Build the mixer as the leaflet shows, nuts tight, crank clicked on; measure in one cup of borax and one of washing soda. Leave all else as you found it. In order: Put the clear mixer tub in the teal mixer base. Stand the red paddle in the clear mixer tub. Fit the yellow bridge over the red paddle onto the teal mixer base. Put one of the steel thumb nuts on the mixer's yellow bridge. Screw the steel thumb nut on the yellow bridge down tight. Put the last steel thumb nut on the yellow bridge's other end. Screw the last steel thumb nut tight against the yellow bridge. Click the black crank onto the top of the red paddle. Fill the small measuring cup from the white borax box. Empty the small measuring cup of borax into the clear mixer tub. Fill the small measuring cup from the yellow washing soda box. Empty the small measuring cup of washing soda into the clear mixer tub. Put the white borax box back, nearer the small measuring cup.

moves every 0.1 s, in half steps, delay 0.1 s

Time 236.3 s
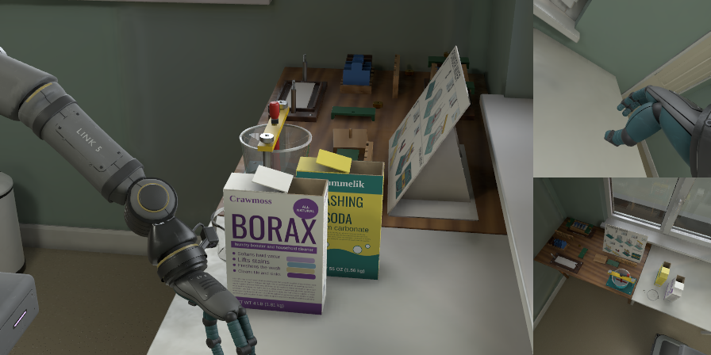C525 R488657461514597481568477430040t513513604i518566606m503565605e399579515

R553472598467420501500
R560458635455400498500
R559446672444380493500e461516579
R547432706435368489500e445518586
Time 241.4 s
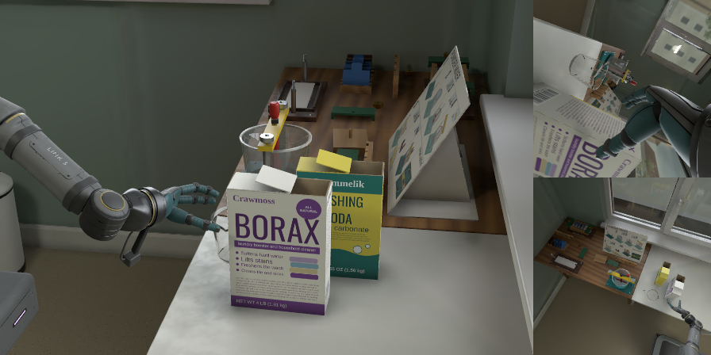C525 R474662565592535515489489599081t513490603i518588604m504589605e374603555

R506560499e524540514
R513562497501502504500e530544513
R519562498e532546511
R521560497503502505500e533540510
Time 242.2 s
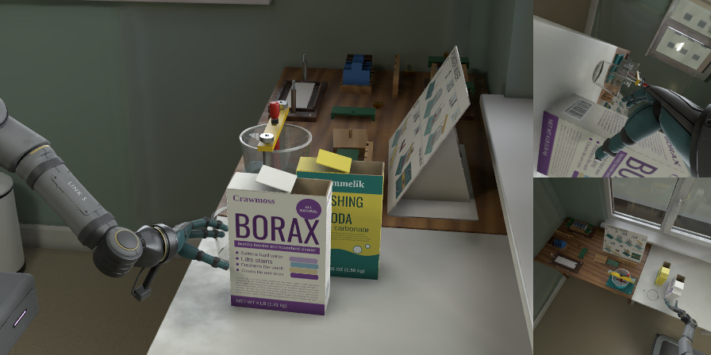C525 R478679565591538514490488599081t513489603i518589604m503590605e382615558

hold
hold
R500500498
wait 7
Rt500497499i500506498m500507499
Rt500493497i502520489
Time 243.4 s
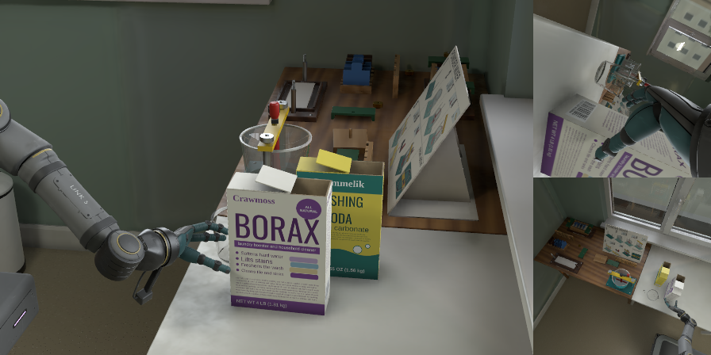C525 R479679565591538514490488599081t513489603i518591604m503591605e382615558

Ri503518490
Ri503516489
Ri502511490
hold
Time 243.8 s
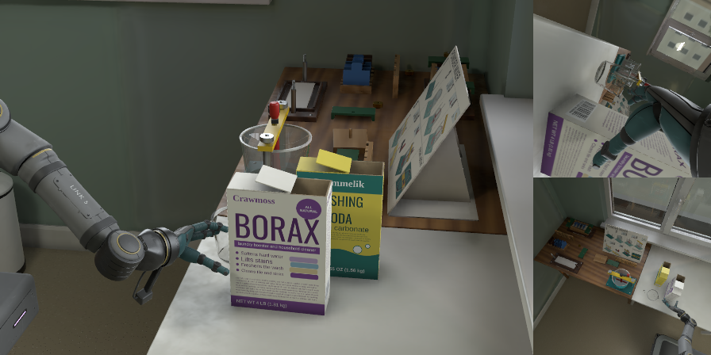C525 R479679565591538514490488599081t513483600i521611591m503596605e382615558

hold
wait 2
R524510501i500504496
R546520506502502502500
R564528508
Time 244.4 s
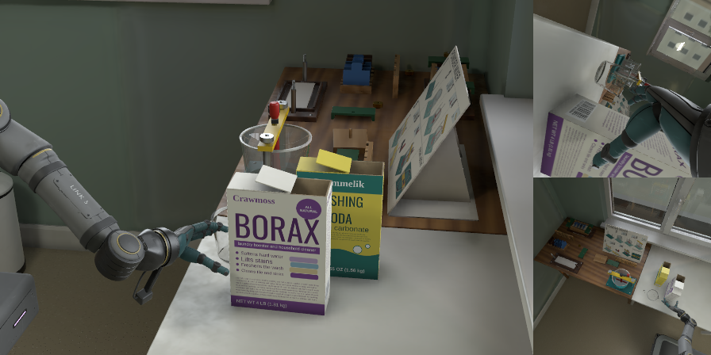C525 R480680565591538514490488599081t513482600i521615588m503596604e384617558

R568530509502504502500
R558524505
R544520504
R527510500
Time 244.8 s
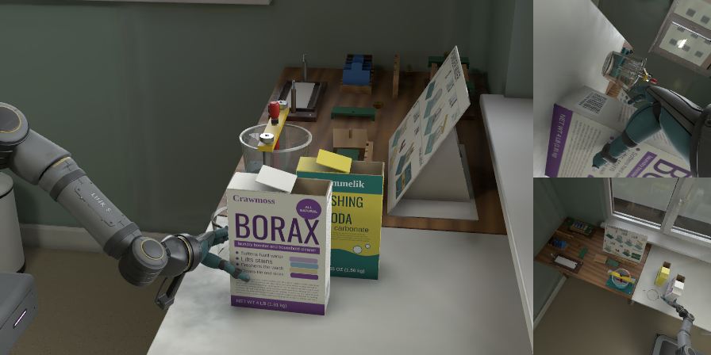C525 R490684566591539512492487599081t513482600i521616587m503596604e392621556

Rt501501501
Rt506500500
R502500498t507500500
Rt501500500
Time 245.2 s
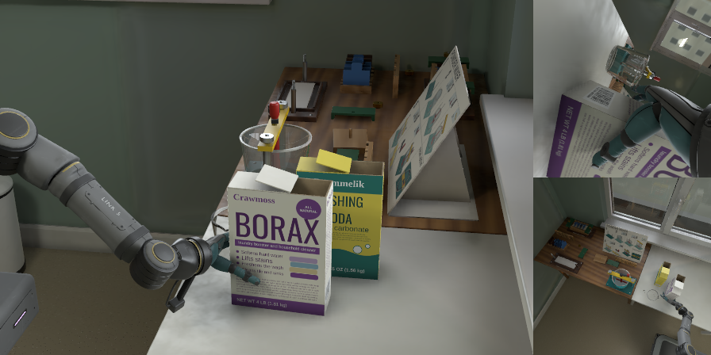C525 R492685567591539512492487599081t515483601i521616587m503596604e393622556

Rt494501500
Rt493503501m500492501
Rt496511504m500483502
Rt498516504m500482502
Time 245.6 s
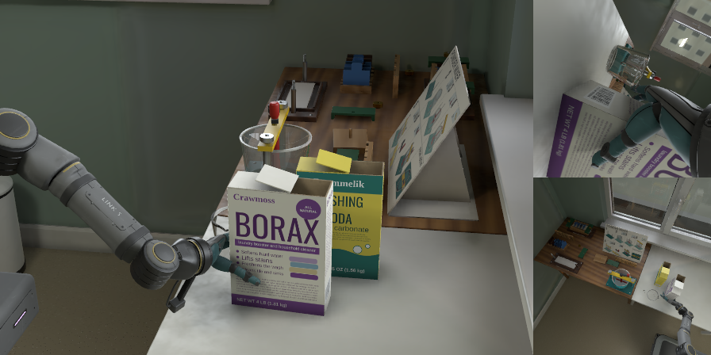C525 R492685567591539512492487599081t512484601i521616587m503592605e393622556

Rt503497499m499484501
Rt511488495m500482498
Rt508490497m500490499
Rt502506502m501506499
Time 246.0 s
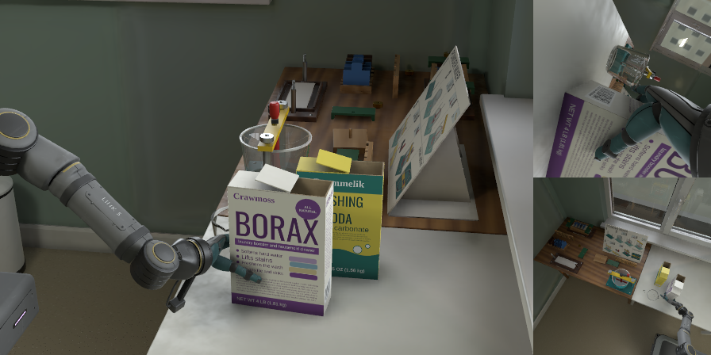C525 R492685567591539512492487599081t518484601i521616587m503570606e393622556

Rt492516504m501506500
Rt486526504m500496499
Rt486495497m500488501
Rt492495498m500485498
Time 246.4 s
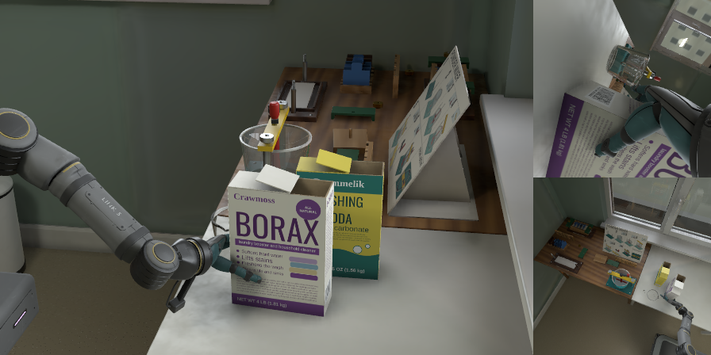C525 R492686567591539512492487599081t513495604i521616587m504575605e393622556

Rt499504500m500483496
Rt505514502m501483495
Rt505514503m501483495
Rt502513503
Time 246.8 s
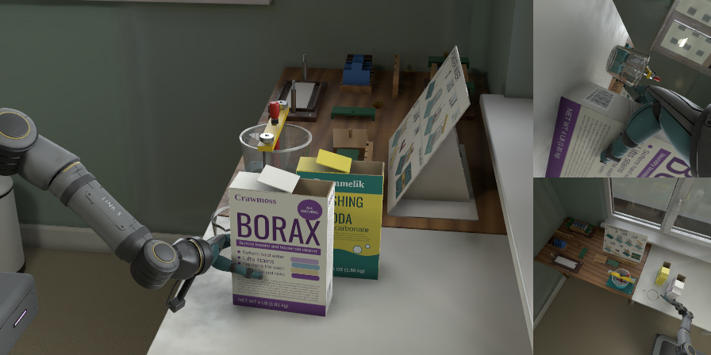C525 R492685567591539512492487599081t507491602i521616587m504567605e393622556

Rt500513503i500496504
Rt499513502i498488510
Rt498514502i497487510
Rt497514502i498485510
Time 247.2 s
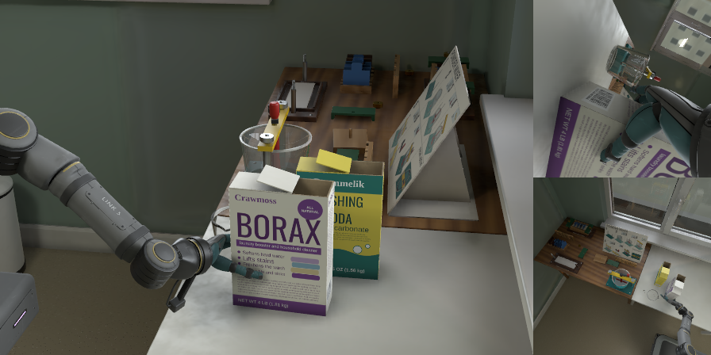C525 R492685567591539512492487599081t506491602i520609593m504567605e393622556

Rt496514502i500484509m500484495
Rt496514502i502483508
Rt495515502i503482506
Ri502482504
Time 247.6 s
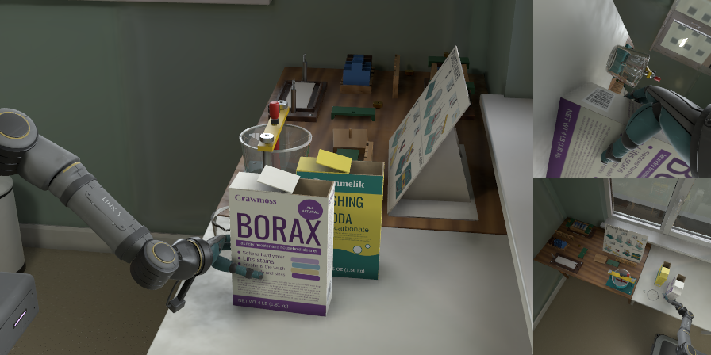C525 R492686567591539512492487599075t505490602i520589604m504567605e393622556

Rt495516501i501482503
Ri501481501
Rt497515501i500481500
Rt500515502i500482500
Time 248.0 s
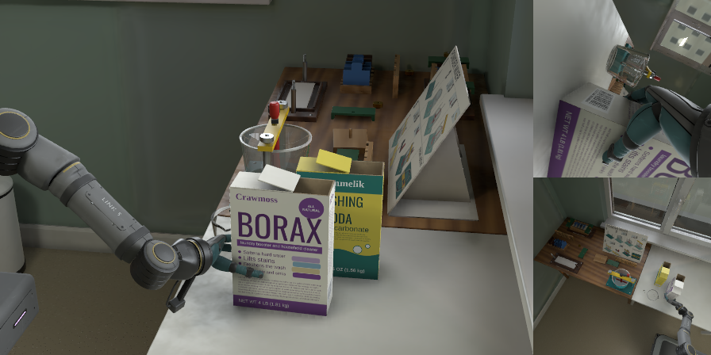C525 R492685567591540512492487599067t502491602i523574607m504566605e393622556

Rt503514503i498482499
Rt505514503
hold
R500498498500500502500
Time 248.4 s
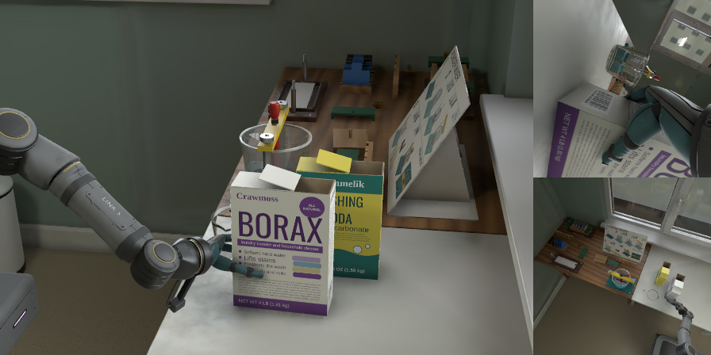C525 R492685567591540512492487599065t504490602i524569607m504565605e393622556

R504484499503500513500
R511466498506500526500e509462488
R513448497508500537500e513444480
R512438494510500545500e512432474
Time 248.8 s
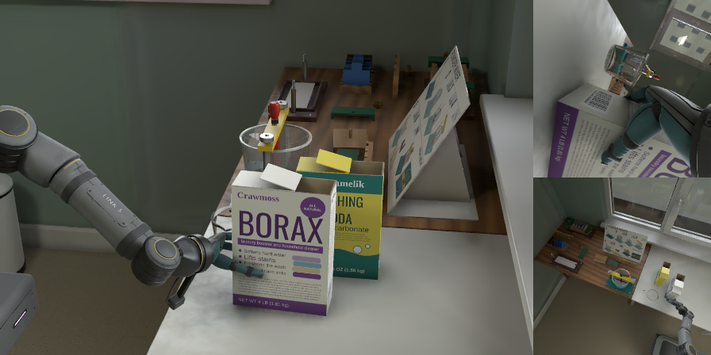C525 R493684567589544513493485599065t504490602i524569607m504565605e394620555

R503432497510500547500e509428471
R495426497510500547500e505426468
R486418499510500547500e497426467
R482408500510500547500e492426465
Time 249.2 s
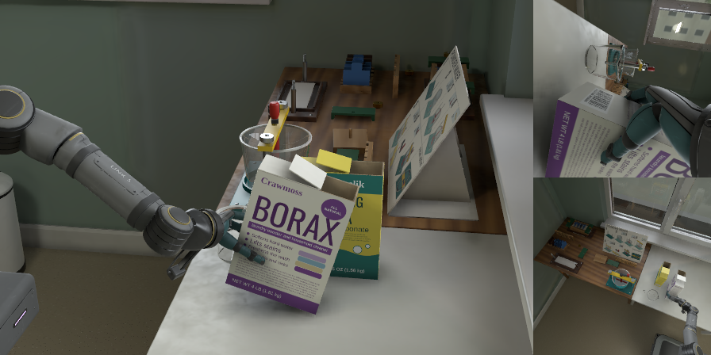C525 R493675567576563516497479598065t506490602i524569607m504565605e395610551

R475396501508500545500
R469384503509500543500
R460378505509500541500
R449378507509500543500e463434465
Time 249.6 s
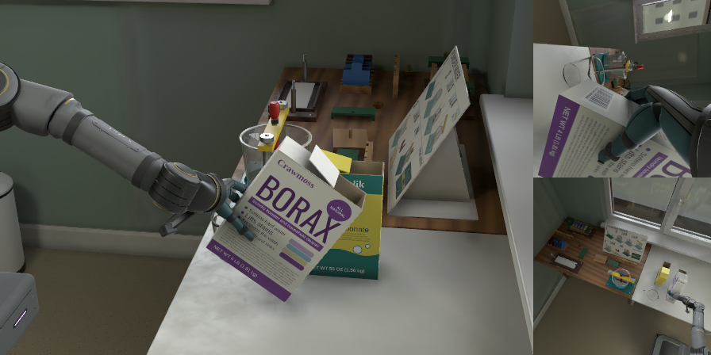C525 R489661567559579519503474597065t509489602i524569607m504565605e393598546

R440386513509500543500
R431400525510500545500
R421428550510502545500
R413458575511506543500
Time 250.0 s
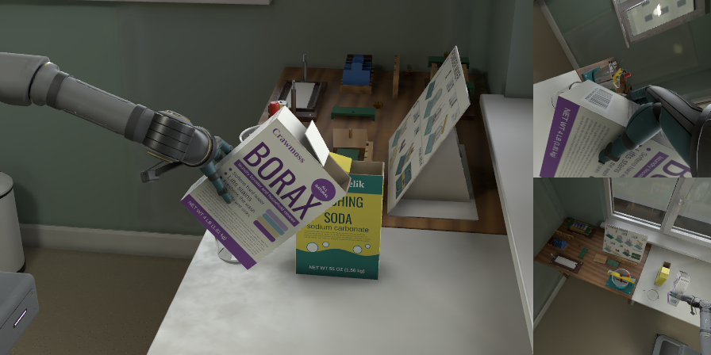C525 R480644570540589523510471595065t508489602i524569607m504565605e387588540

R406482596511508543500
R404496607511508541500e447492508
R403502611513508542500e450498511
R402504613513508540500
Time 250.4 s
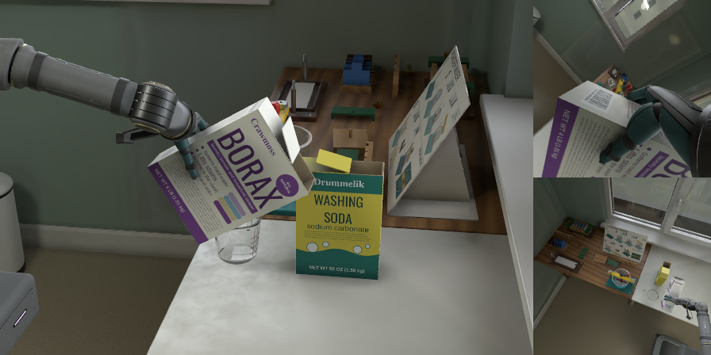C525 R464640585517595528521469593065t507489602i524569607m504565605e377584540

R404506614513508540500
R402506613511508540500
R402506613511508541500
R403506611511510541500e468512515
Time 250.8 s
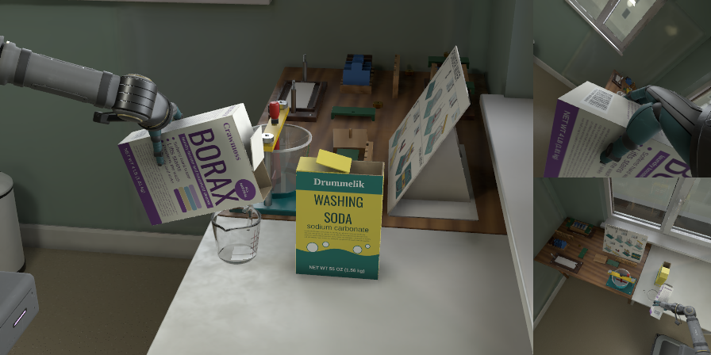C525 R449641603498594534532468589065t506489602i524569607m504565605e371585541

R408506606511508540500e471516518
R416506598512508536500
R436502574508506527500
R459500546506504518500
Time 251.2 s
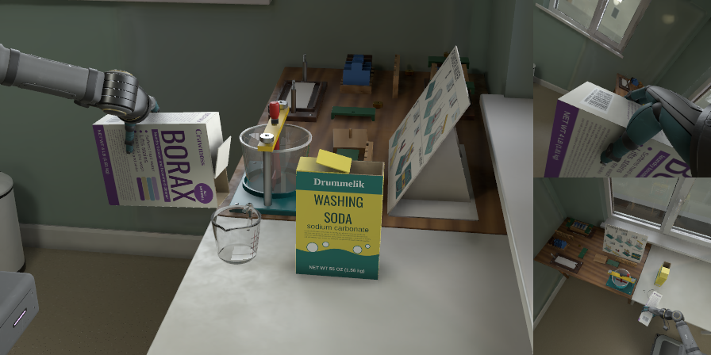C525 R434643620481590540543471586065t505490602i524569607m504565605e367587544

R481498522
R492496506
hold
hold
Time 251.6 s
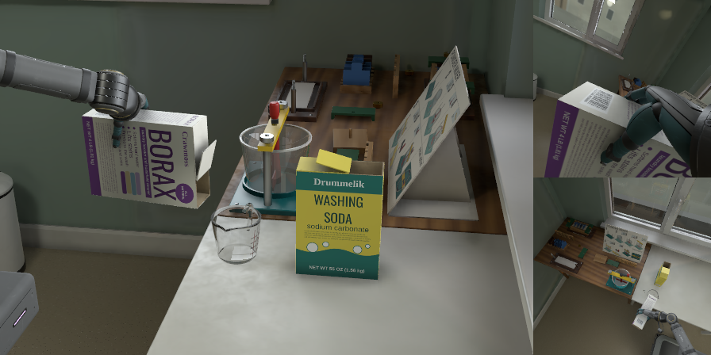C525 R430643625476588542545472585065t505490602i524569607m504565605e367587544

hold
hold
hold
R503496497
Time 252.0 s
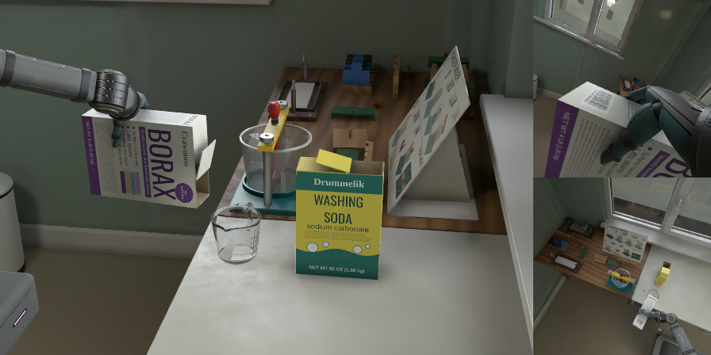C525 R430643625476588542545472585065t505490602i524569607m504565605e367587544

R503496495
hold
hold
hold
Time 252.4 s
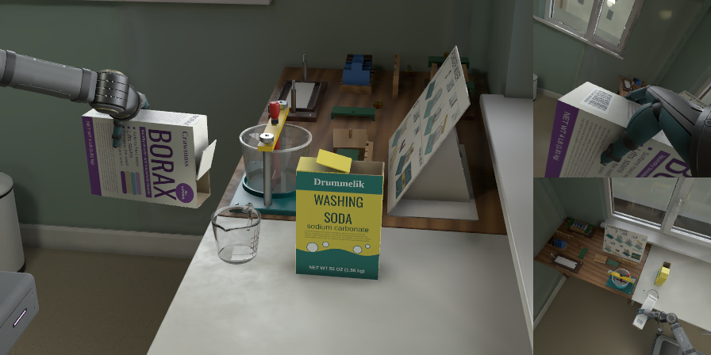C525 R430643625476588542545472585065t505490602i524569607m504565605e367587544

hold
R543478483507500514500
R583460468512500527500
R619446453517502541500
R628444449518500547500e625538502
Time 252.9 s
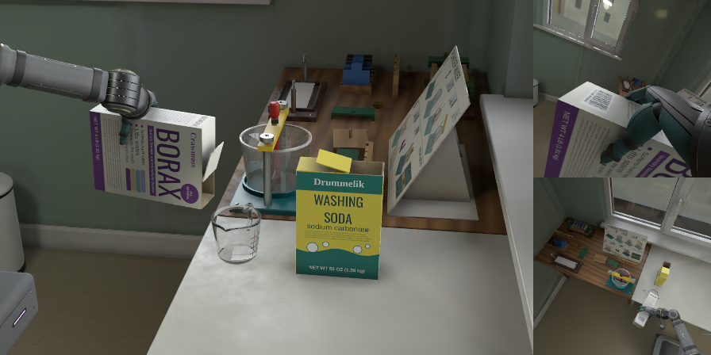C525 R439639622468583546548473583065t505490602i524569607m504565605e375589545

R622446452519500550500e626546496
R606452457518500549500e617550490
R574466465514500536500
R542480479
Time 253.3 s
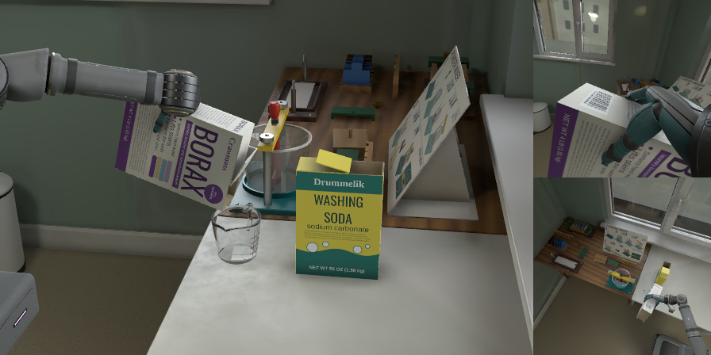C525 R455631616449568553555478581065t503490602i524569607m504565605e394595544

R515490489
hold
hold
hold
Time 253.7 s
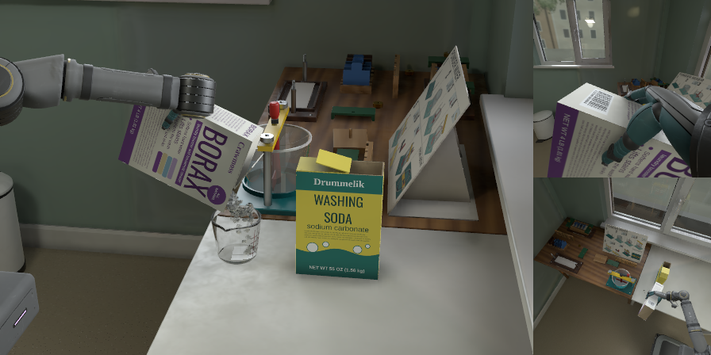C525 R457630615446565554555479581065t504490602i524569607m504565605e396596543

hold
hold
hold
hold
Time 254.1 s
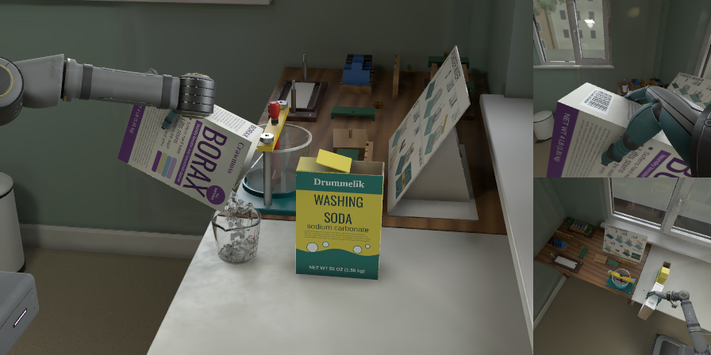C525 R457630615446565554555479581065t504490602i524569607m504565605e396596543

hold
hold
hold
hold
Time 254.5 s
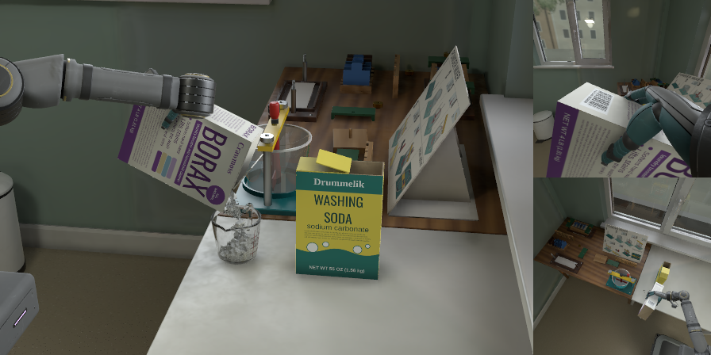C525 R457630615446565554555479581065t504490602i524569607m504565605e396596543

hold
R496498499
R471510510495500487500
R440522521488500471500
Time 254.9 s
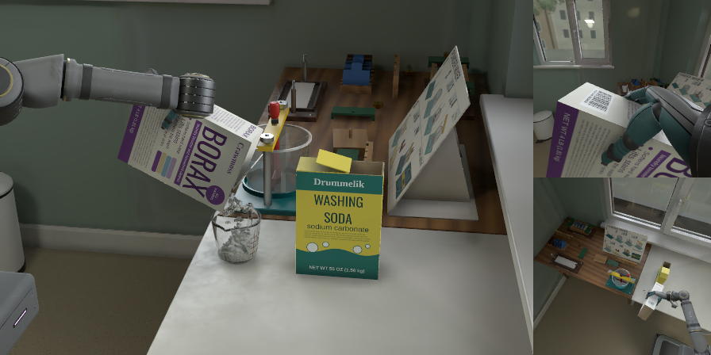C525 R457630615446565554555479581065t504490602i524569607m504565605e396596543

R406534534483500457500
R386542540482500453500
R382546539482500453500e376464503
R389546536484500455500
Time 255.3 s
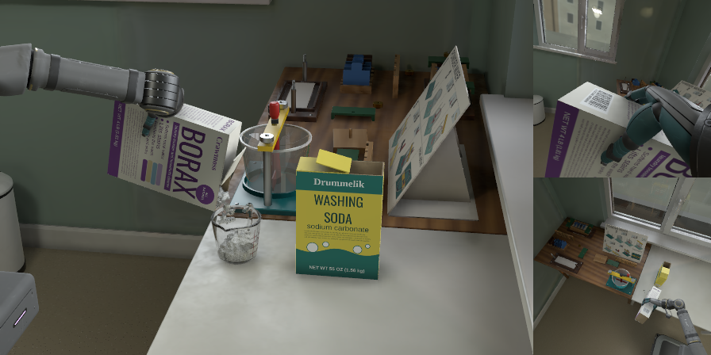C525 R442637621464580548550473582065t505490602i524569607m504565605e378589545

R416536526485500466500
R447524515491500477500
R474510504494500488500
R492502500
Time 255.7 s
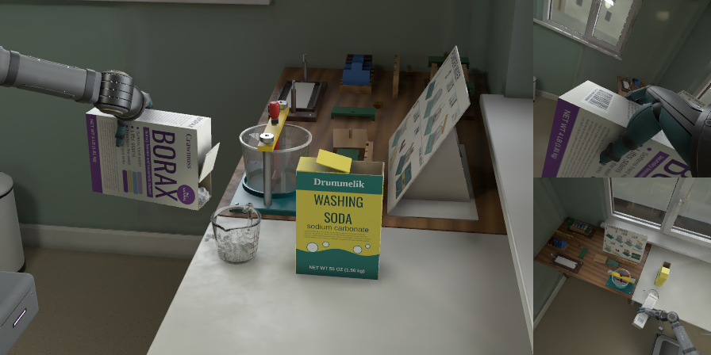C525 R431642624477587543546471584065t506489602i524569607m504565605e368587544

hold
hold
hold
hold
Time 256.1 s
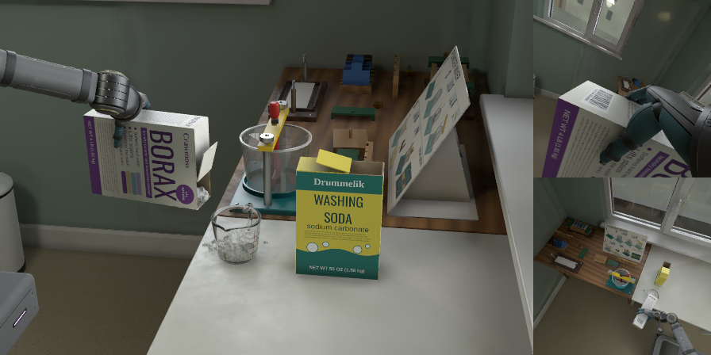C525 R431643625478588542545471584065t506489602i524569607m504565605e367587544

hold
hold
R537480484504498509500
R570464471510498521500
R602450460513498532500
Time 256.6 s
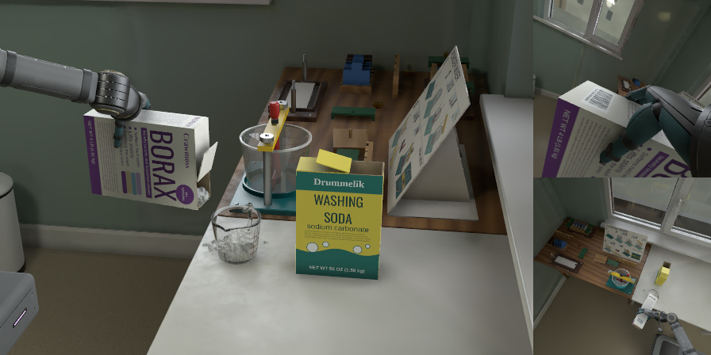C525 R432642624476587543546471584065t507489602i524569607m504565605e370588544

R611448456516500538500e605530506
R606452457515500540500
R600458459517500543500
R591462461517500543500
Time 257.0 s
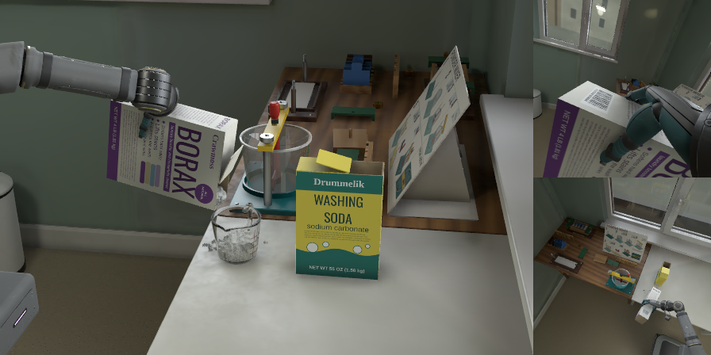C525 R448634618459577549551474582065t506490602i524569607m504565605e387592545

R582464465515500540500
R557472474512500529500
hold
R512492492505500507500
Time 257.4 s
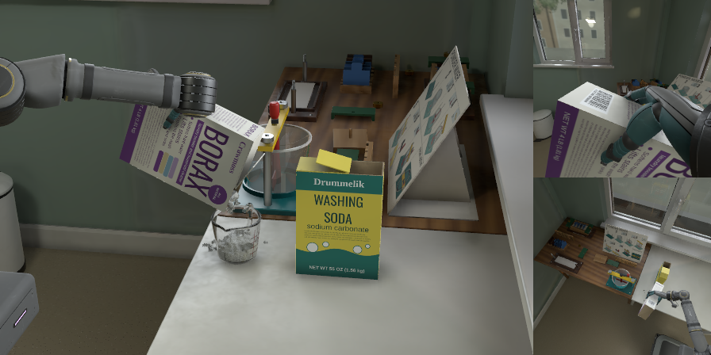C525 R460629614445564554555479581065t505490602i524569607m504565605e399598542

R503496497
hold
hold
hold
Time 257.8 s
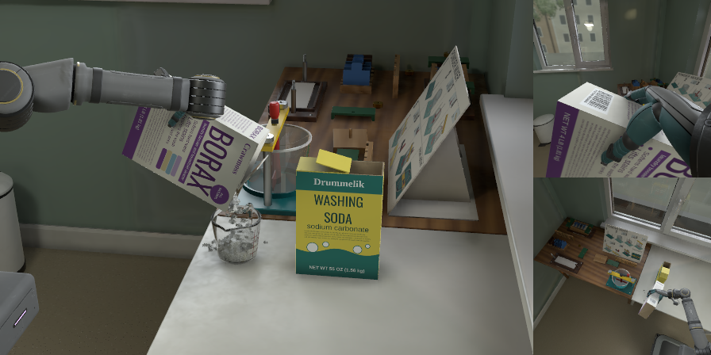C525 R460629613444562555556479580065t504490602i524569607m504565605e400598542

hold
hold
R499496496500500502500
hold
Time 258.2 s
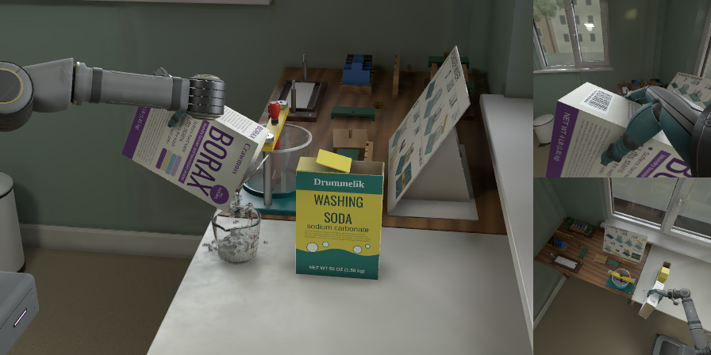C525 R460629613444562555556479580065t504490602i524569607m504565605e400598542

hold
R500498498
hold
hold
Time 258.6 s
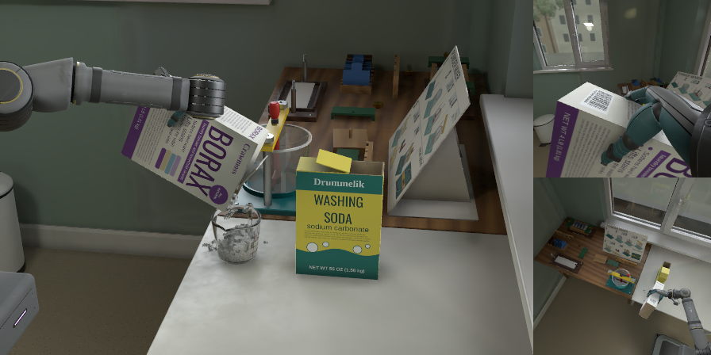C525 R460629613444562555556479580065t504490602i524569607m504565605e400598542

R496498499500500498500
R476506507495500487500
R451516516492500473500
R426526526486500462500
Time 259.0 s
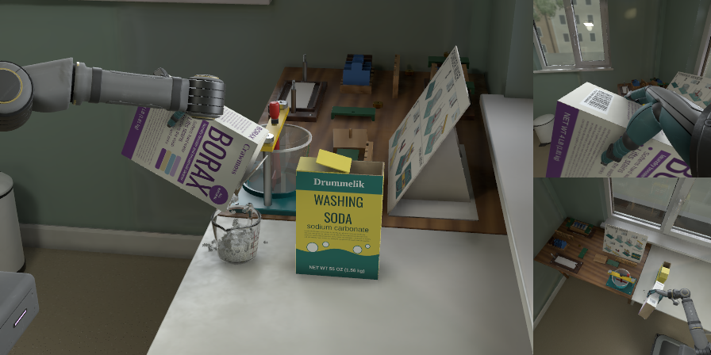C525 R459629614446564555555478580065t504490602i524569607m504565605e397596543

R413532529485500458500e397462520
R402536533483500457500
R396540534483500457500
R396542534483500457500
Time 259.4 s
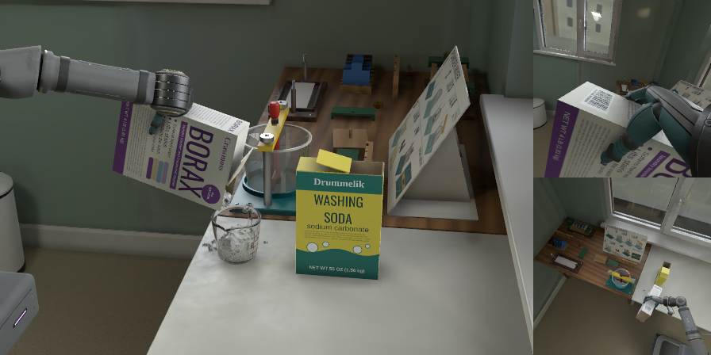C525 R446635619461578549550473582065t505490602i524569607m504565605e380590545

R405540532484500462500
R429530523488500471500
R456518514492500482500
R478508505
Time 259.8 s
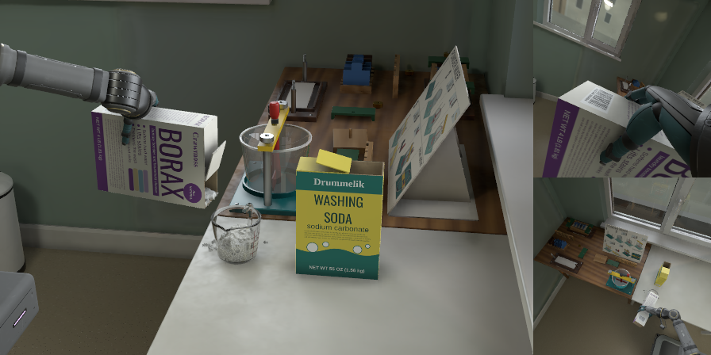C525 R433642624478588543545470584065t506489602i524569607m504565605e368587544

R492502500497500495500
hold
hold
hold
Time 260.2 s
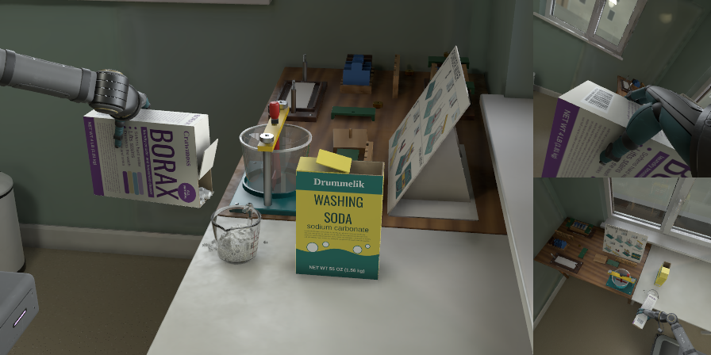C525 R431643625480589542544470585065t506489602i524569607m504565605e367587544

hold
hold
R537480484505500513500e531510507
R572462471510500529500e567518511
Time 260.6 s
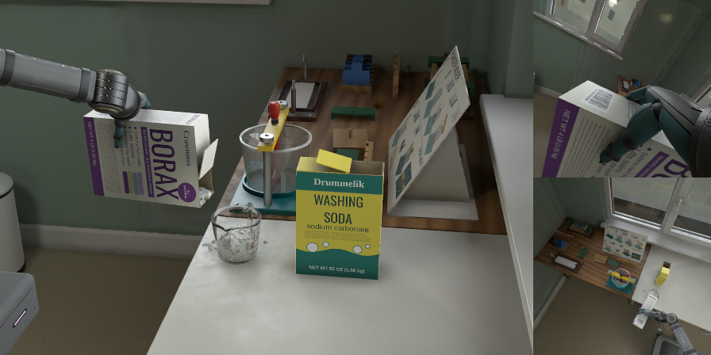C525 R431643624480589541544470585065t506489602i524569607m504565605e367587544

R608450459515500540500
R621448454518500547500
R615452454520500548500
R609454455519500550500
